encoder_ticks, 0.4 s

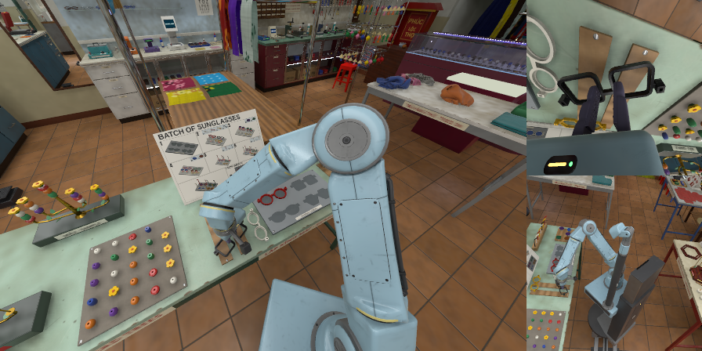R joints -24 36 55 121 -58 52 21, 235 380 48, 1 1 -100, -96 29 -1, 21. Torso joints 450. Base. Head 15 46. Camera 17 205 613, 67 18 -72, 26 -97 0
1773,2461,2675,3430,1388,2639,2286,21,450,0,0,2048,2216,2571

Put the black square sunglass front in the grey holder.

1944,2457,2662,3423,1403,2635,2188,0,451,0,0,2048,2215,2571
